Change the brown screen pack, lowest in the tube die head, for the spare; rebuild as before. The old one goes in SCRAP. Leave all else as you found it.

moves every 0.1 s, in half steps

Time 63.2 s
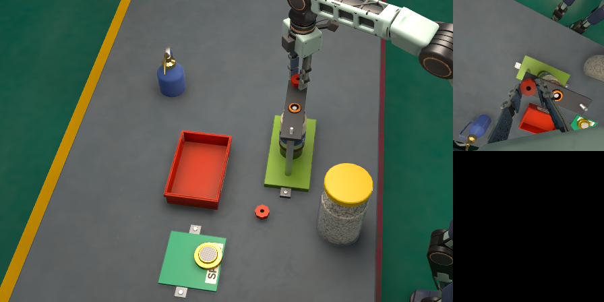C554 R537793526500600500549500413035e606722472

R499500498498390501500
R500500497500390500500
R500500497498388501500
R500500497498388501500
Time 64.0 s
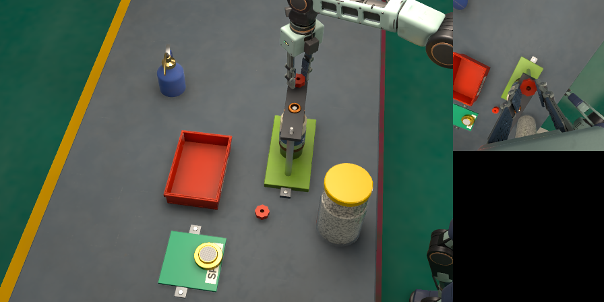C554 R537793526500600501583500556035e610720478

R502500499497390500500
R502500499497388500500
R502500499500388500500
R502498499500388500500
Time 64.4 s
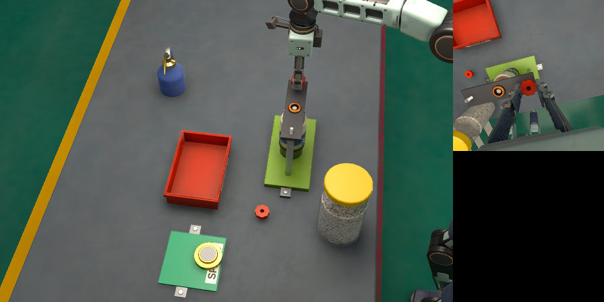C554 R537793526500600500515500599035e612720482

R502498499500388500500
R502498499498390501500
R502496499498388501500
R502496499500388500500
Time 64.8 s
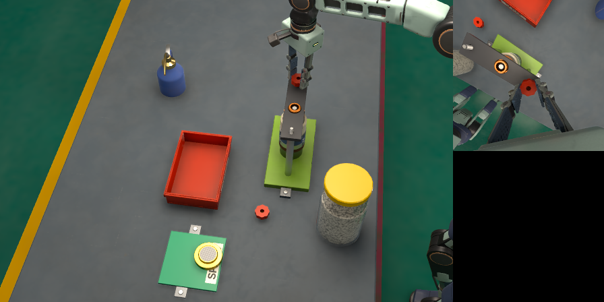C554 R537793526500600500429500571035e615720485

R500498500500388500500
R500498500500388500500
R501498502500390500500
R500498500498388501500
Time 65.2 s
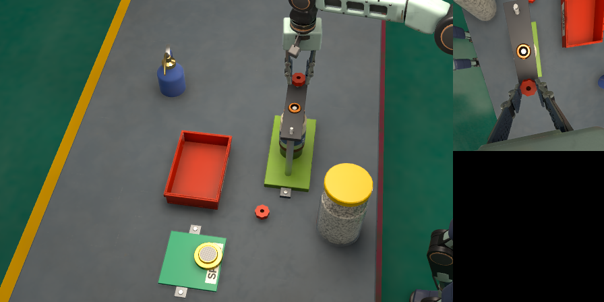C554 R537792526500600500400500505035e616721488

R500498500498390501500
R500498500500388503500
R500498500501398502500
R500498500500434500500
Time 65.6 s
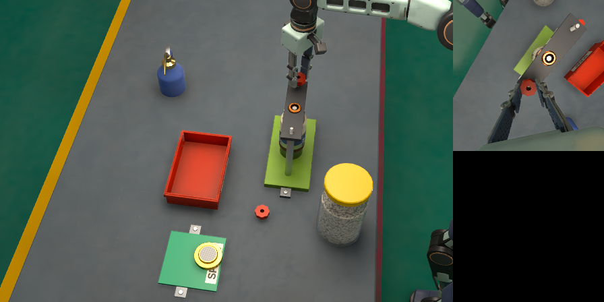C554 R537792526500600500431500427035e618722492

hold
R500500500500496500500
hold
hold
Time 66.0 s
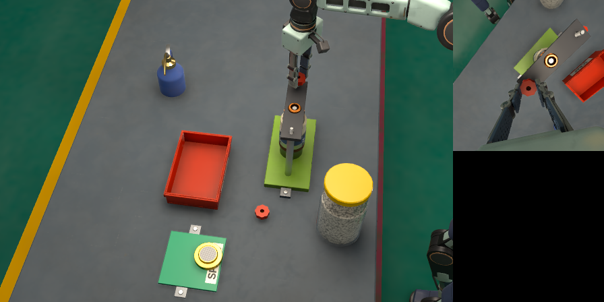C554 R537792526500600500435500424035e618722492

R500486500
R501470504500502500500
R506454518500508500500
R511454532500516500500
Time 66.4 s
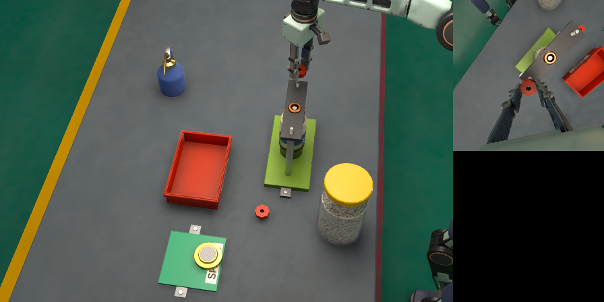C554 R538784528500600500431500427035e617722492

R518478542500518500500
R526510543499516498500
R537544545500516500500
R546570543500518500500
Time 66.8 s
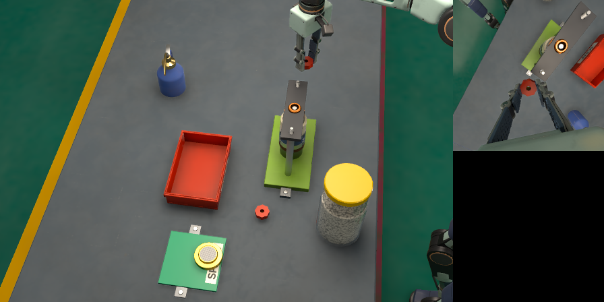C554 R544789538500600500423500436035e620723495

R553584546500518500500
R553588546500518500500
R555588542500518500500
R557586535501518502500
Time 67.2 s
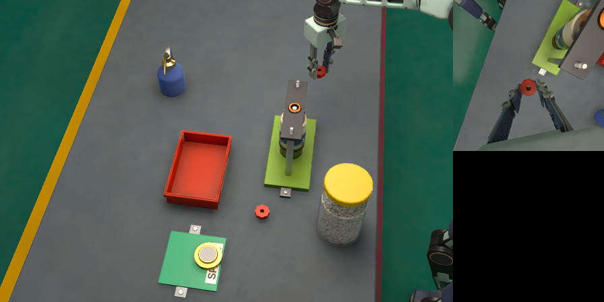C554 R556808547500600499415500448035e627721500

R562588527503516500500
R566590519502516499500
R564590510500518500500
R566590506500518500500
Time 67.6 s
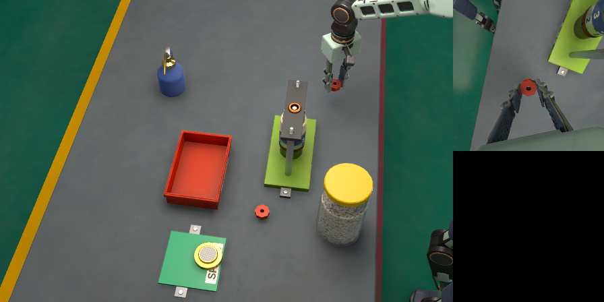C554 R568826550500600500409500458035e633720504

R560582504500514500500
R550572504500512500500
R531560502
R512548499
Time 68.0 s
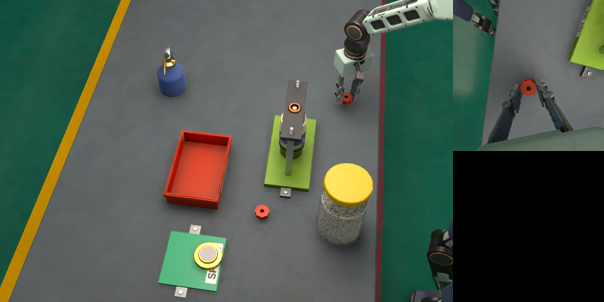C554 R579843551499600500406499466035e635722507

R502534499
R500524500
R500510500
hold
hold
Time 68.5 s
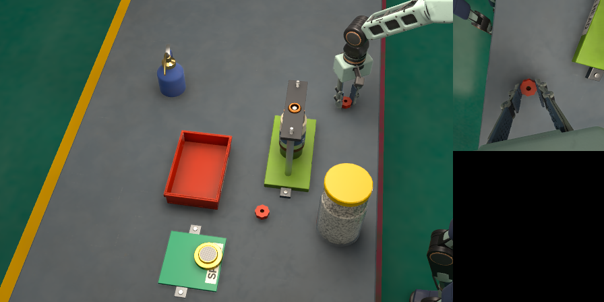C554 R578847551499600500406500466035e634724509

R500502500499502498518
hold
R500502500500500500500
hold
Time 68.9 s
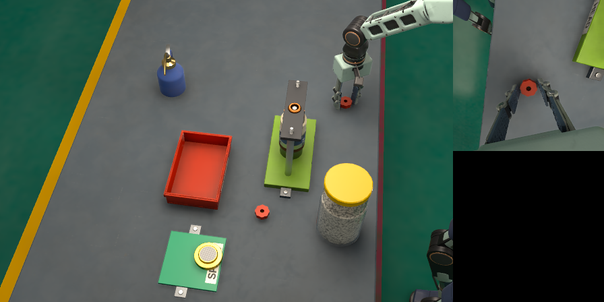C554 R579847551500600500406500466053e634725509

hold
hold
R500494500
R500480500
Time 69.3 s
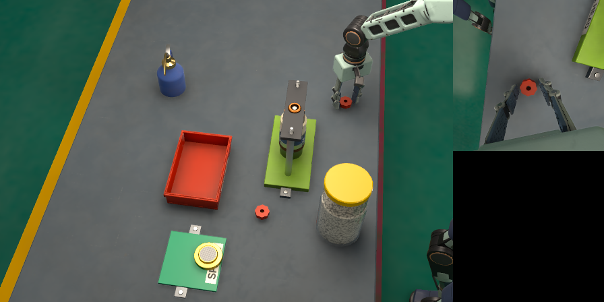C554 R578846551500600500406500466053e634725509

R495458494500500500520
R489436485
R480422472
R472416461
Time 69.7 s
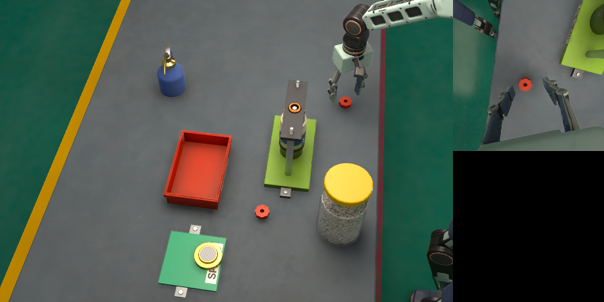C554 R575832547500600500406500466073e636718504

R468412452
R469414451499502498500
R471412447
R473414445500504500500
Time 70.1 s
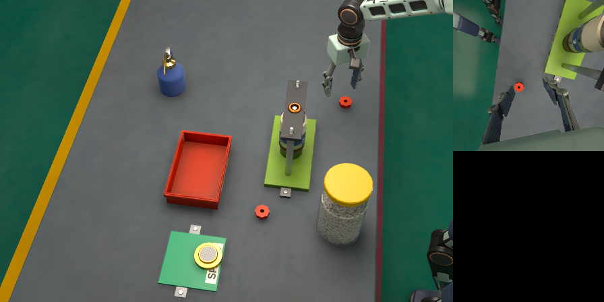C554 R569813536500600501406500467073e637710494

R476416446500508500500
R472416444497510500500
R463424443499514498500
R449434440499520498500
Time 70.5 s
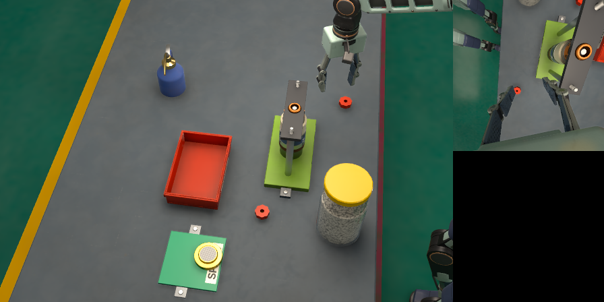C554 R562796523500600501403500476073e638705485

R437448444500524500500
R424458449500530500500
R415468450500534500500
R413476452499534498500
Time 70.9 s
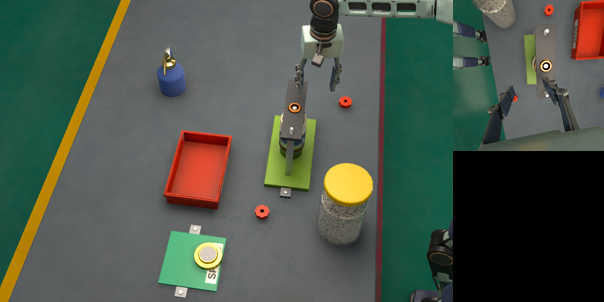C554 R548788513500600501400500496073e628707481

R425484458500530500500
R438494466500524500500
R459508478498516501500
R477522489498508501500
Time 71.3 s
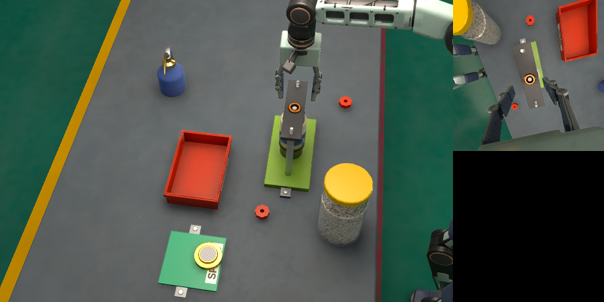C554 R534787506501600500401501515073e617715480

R493522497501504502500
R499510498
hold
R500500500
hold
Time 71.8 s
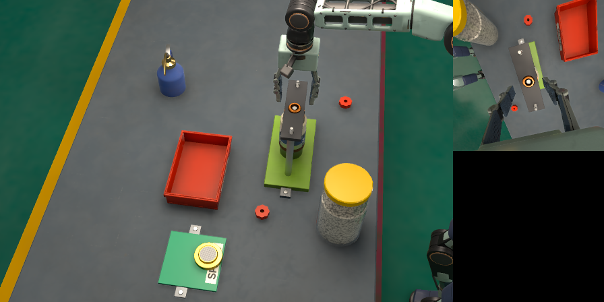C554 R533789505500600501401500516073e616715479

R501506502
R500518500
R498530501
R498540501
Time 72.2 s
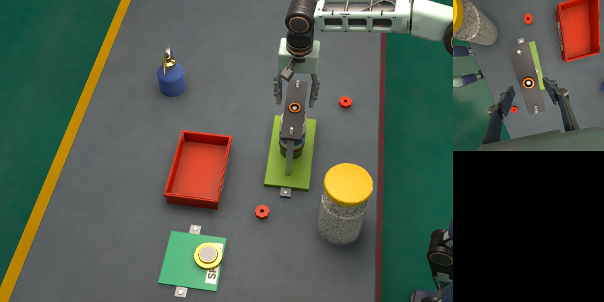C554 R533792505500600500401500516073e616715480

R501540502
R501530502
R500518500
hold
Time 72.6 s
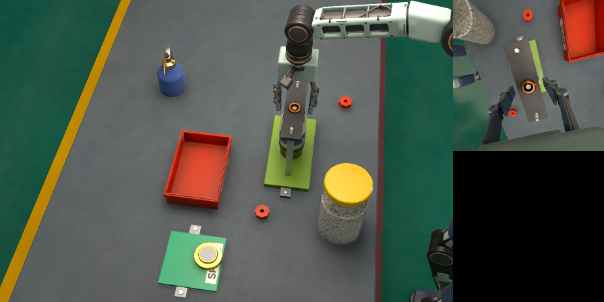C554 R533799506500600500401500516073e616716481

hold
R502498499500500500460
R500500500498500501460
R500500500498500501460
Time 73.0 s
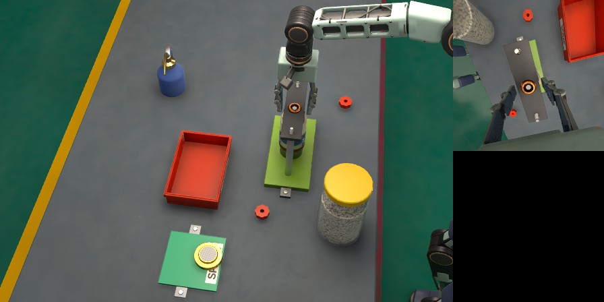C554 R533799505500600500401500516066e616716481

R500500500500500500460
R500500500500500500490
R500500500500500500490
R500498500500500500490
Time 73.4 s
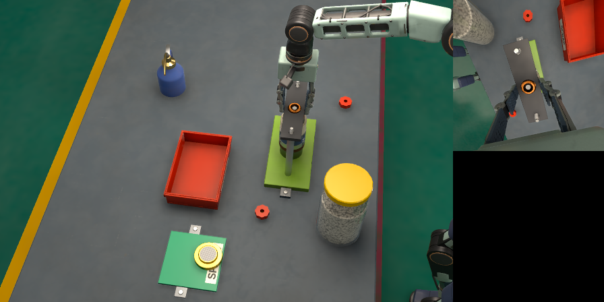C554 R533799506500600500401500516053e616716481

R500492500
R500482500
R500466500
R500454500
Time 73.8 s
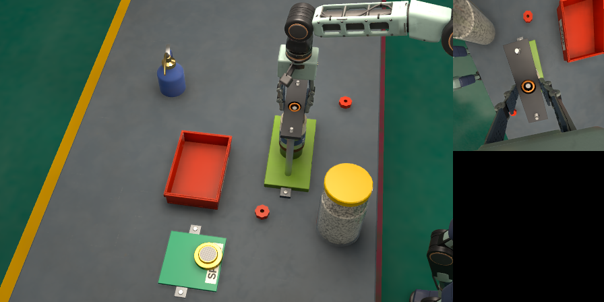C554 R533796506500600500401500516053e616716481

R502456499
R499466498
R499480498
R500490500
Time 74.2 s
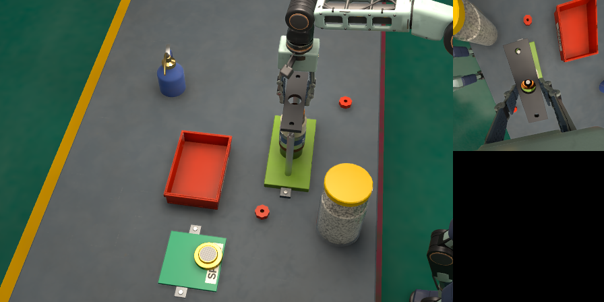C554 R533790506500600500401500516053e617715480

hold
R503496500
hold
R503494498
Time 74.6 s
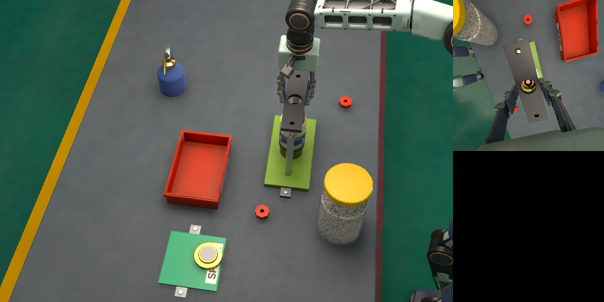C554 R533790506500600500401500516053e617715480

R513490498
R529486496
R556484496
R578488495
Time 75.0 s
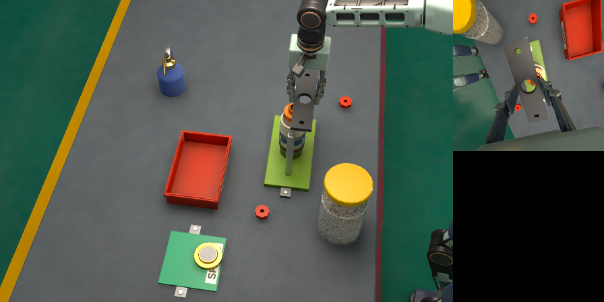C554 R539788505499600500401499516053e623710479

R590508499
R593532502
R577558501
R555576497
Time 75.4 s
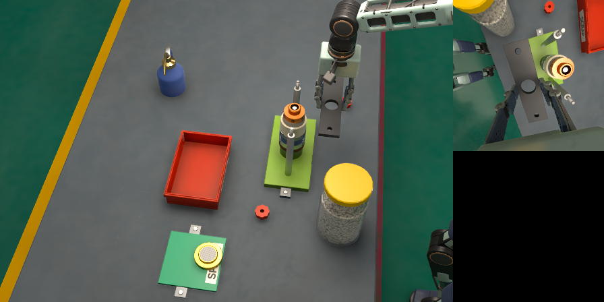C554 R559798505499600500401499516053e636701475

R536592491
R525596490
R518598487
R516596488
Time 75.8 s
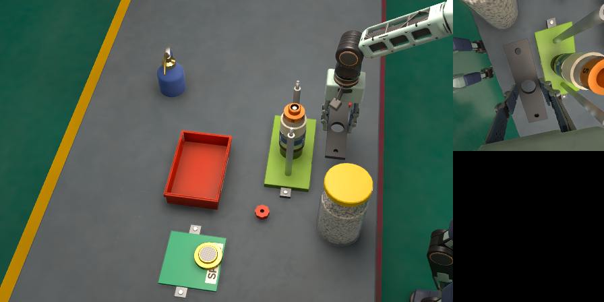C554 R564817503500600500401500516053e634703477

R518596487
R518594487
R515584489
R511568492
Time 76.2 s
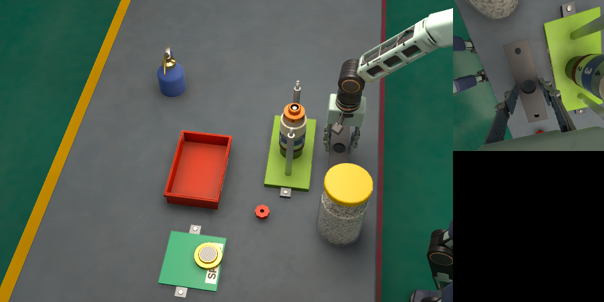C554 R567840500500600500401500516053e627708482

R509552496
R503536498
R502524499
R500514500
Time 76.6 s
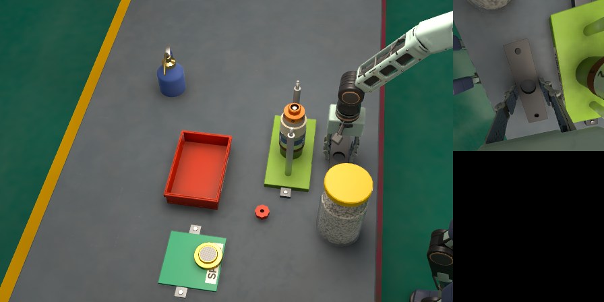C554 R568849500500600500401500516053e623712484

R501506502
hold
hold
R500504500
R500506500
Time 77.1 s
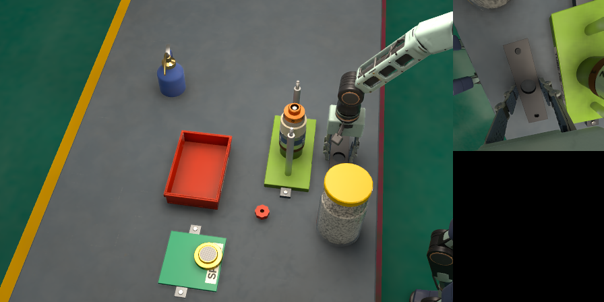C554 R568849500500600500401500516053e622713484

hold
hold
R500504500
R500504500500500500519
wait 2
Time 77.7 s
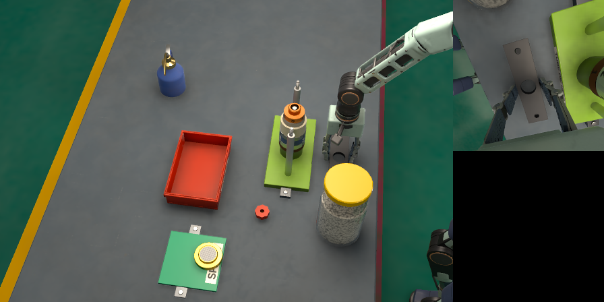C554 R568849500500600500401500516064e622713485

hold
R502498499
R500484500
R500470500500508500510
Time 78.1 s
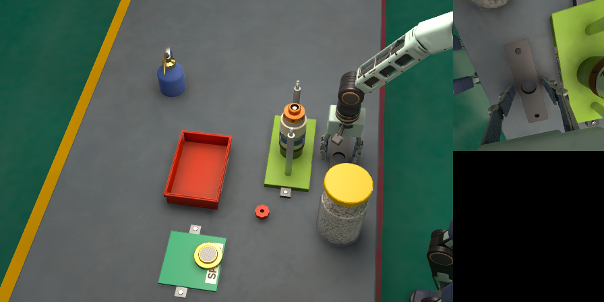C554 R568848500500600500401500516072e623712484

R499466498494536502500
R499470498488564504500
R496478501483580507500
R492488499483580510500
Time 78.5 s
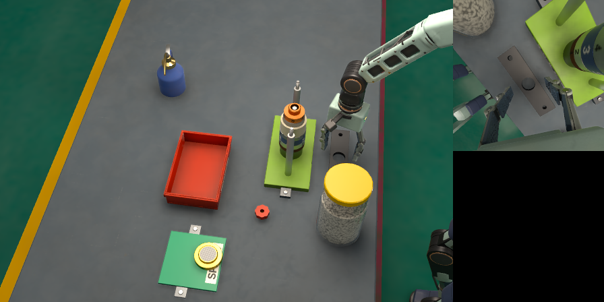C554 R567842500496600495412499547082e627709483

R487494499482574516500
R486496501481564521500
R484496502483552524500
R482494503486544525500
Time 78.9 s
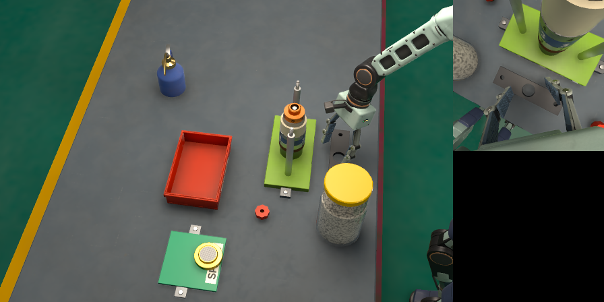C554 R564841500475596487452500588082e634707487

R483492500489538525500
R484490502490536527500
R485486503492536526500
R485484503494534526500
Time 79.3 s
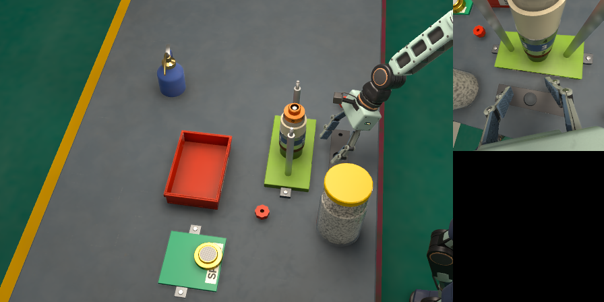C554 R561839500454588490478500598082e644707495

R485480503495534528500
R486474505497534527500
R483472507500534527500e571552575
R476472505500532527500e557562575
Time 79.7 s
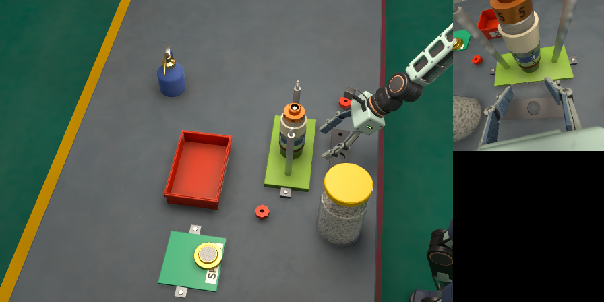C554 R558834501437577504505499600082e659714509

R471480508500522520500e523548552
R467488506501512512500e497532530
R478498501501506504500e491516511
R493500500
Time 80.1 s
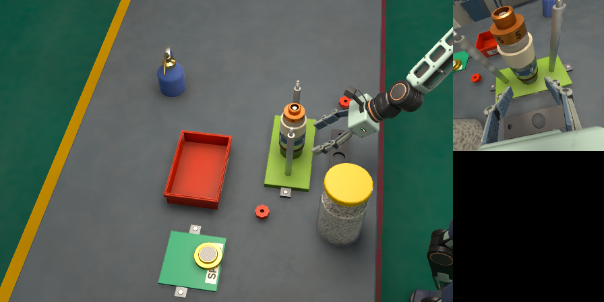C554 R552831502430571511516500599082e661721516

hold
hold
R487502502
R474502504
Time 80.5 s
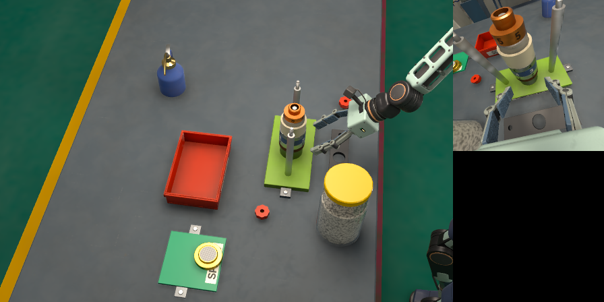C554 R552831502430571512517500599082e660722516

R457502506
R449502507
R447502509
R450500506
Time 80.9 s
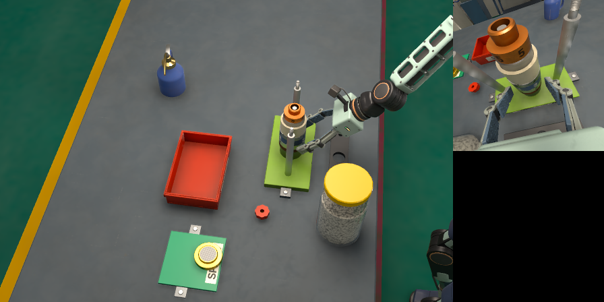C554 R541831504430571512516500599082e651722514

R462498505e470506497
R476500505
R488500504
hold
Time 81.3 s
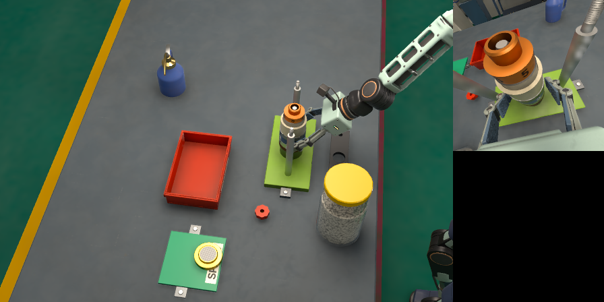C554 R535831505430571512516500599082e646723513

hold
R500500500500500500460
R500500500500500500460
R500500500500500500460
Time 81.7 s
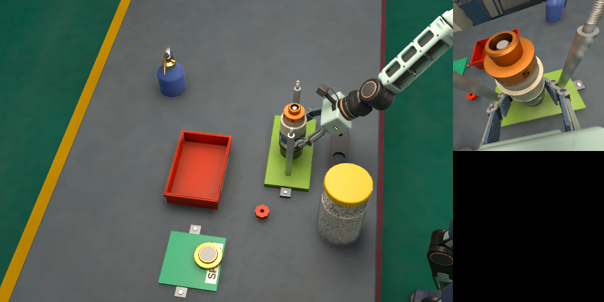C554 R534831505430571512516500599074e646723513

R500500500500500500460
R500500500500500500490
R500500500500500500490
R501498502500500500490
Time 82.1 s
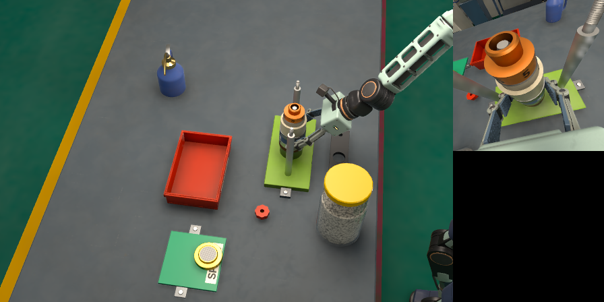C554 R534831505430571512516500599074e646723513

R501492502
R501486502
R500474500
R500462500
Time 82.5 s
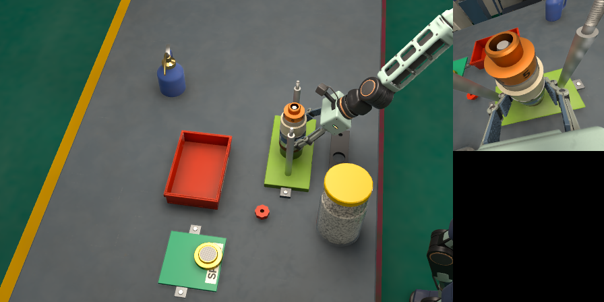C554 R534831505431572511516501599074e646721512

R500454500
R503460498
R506462498
hold
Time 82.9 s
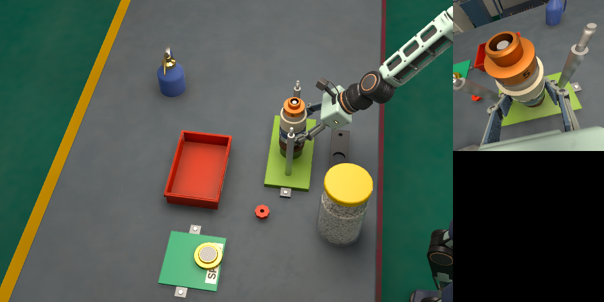C554 R534825505431572511516500599074e646716507

hold
hold
hold
hold
R508484497
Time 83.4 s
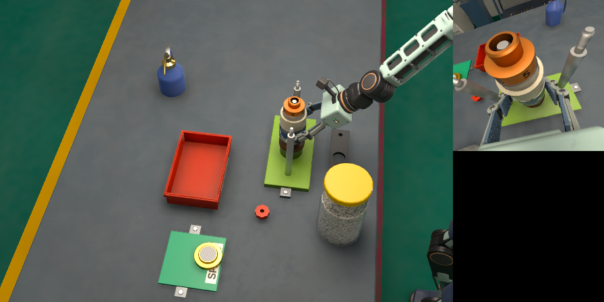C554 R534825505431572511516500599074e647715506

R509482499501500504500
hold
hold
hold
